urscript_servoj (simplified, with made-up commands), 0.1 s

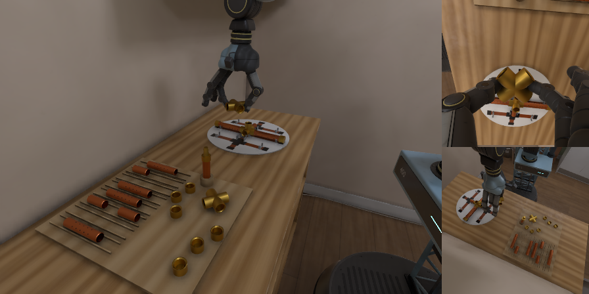R joints 3 17 -9 104 4 58 -4, 665 -101 197, 3 0 -100, 99 -14 3, 43, tips 0 -36 175, 30 95 176, 0 31 178, -30 95 176. Torso joints 327. Base. Camera 498 631 437, 25 -85 -47, -96 -29 1
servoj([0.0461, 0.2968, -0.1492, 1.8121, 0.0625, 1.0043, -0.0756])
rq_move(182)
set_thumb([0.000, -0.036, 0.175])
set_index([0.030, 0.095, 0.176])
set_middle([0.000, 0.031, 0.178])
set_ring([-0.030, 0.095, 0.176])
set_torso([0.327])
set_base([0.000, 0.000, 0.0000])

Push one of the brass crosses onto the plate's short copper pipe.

servoj([0.0977, 0.3082, -0.2059, 1.7975, 0.0772, 1.0107, -0.0008])
rq_move(207)
set_thumb([0.000, -0.018, 0.171])
set_index([0.030, 0.096, 0.176])
set_middle([0.000, 0.004, 0.169])
set_base([0.000, 0.000, -0.0004])
